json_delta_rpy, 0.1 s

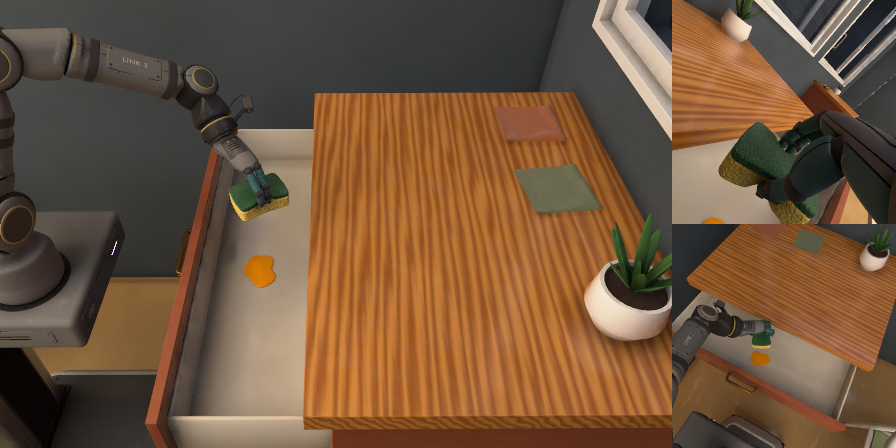R 490 94 220, 25 -13 -96, 47 -85 24, 39, tips 12 12 105, 18 63 106, 4 63 106. Camera 624 -684 916, 0 71 -71, 100 -1 0

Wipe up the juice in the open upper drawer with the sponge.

{"arm": {"position": {"x": 0.0, "y": -0.3, "z": -0.7}, "grip": 0.29}}
